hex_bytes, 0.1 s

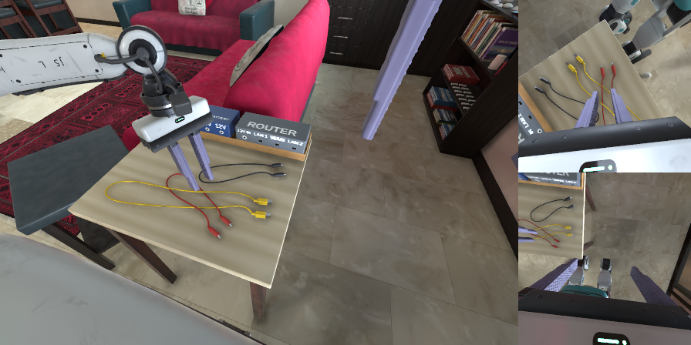R 184 136 164, 0 100 0, 93 0 -37, 128. L -131 369 308, 15 98 -15, -68 0 -73, 30. Base. Camera 483, 0 75 66, 100 0 0

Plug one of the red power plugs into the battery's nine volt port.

8008008008008008000008867FC8CA80D84A7EBC4D800800800
